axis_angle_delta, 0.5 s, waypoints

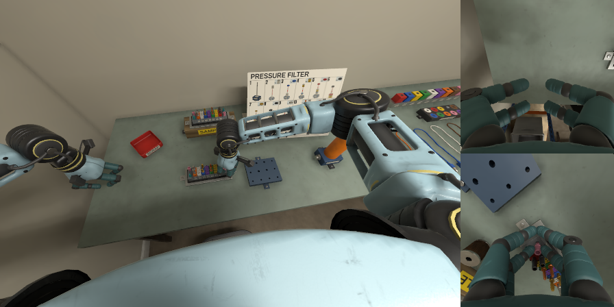R 385 -57 65, -1 0 -100, -82 58 0, 0, tips 19 -8 130, 19 6 131, -19 12 132, -19 -11 132. L 382 351 137, 0 0 -100, 0 -100 0, 20, tips 19 18 109, 19 -18 109, -19 -18 109, -19 18 109. Base. Head -11 58. Camera 121 -11 623, 52 -10 -85, -19 -98 0

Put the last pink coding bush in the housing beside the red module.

right position: 0.0 0.0 -0.3; thumb: 0.0 0.2 -0.1; index: 0.0 -0.3 -0.1; middle: 0.0 -0.6 -0.2; ring: 0.0 0.6 -0.2
left gripper: 2.0; thumb: 0.0 0.0 0.0; index: 0.0 0.0 0.0; middle: 0.0 0.0 0.0; ring: 0.0 0.0 0.0
base: 0.0 0.0 0.0
